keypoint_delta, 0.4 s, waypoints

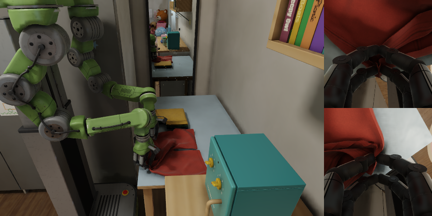R -94 654 658, 0 100 0, -62 0 -79, 0, tips 19 -9 145, 18 5 143, -18 5 143, -18 -5 143. L -69 641 846, 3 100 5, -31 6 -95, 0, tips 19 6 146, 18 -4 146, -18 -6 143, -18 10 146. Base. Camera 1444, -1 48 88, 100 2 0

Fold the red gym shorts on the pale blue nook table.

R500500500t499530480i500463471m500465473r500535473 L500500500493502481505500519t500512500i500486500m500487504r500509500 B500500500
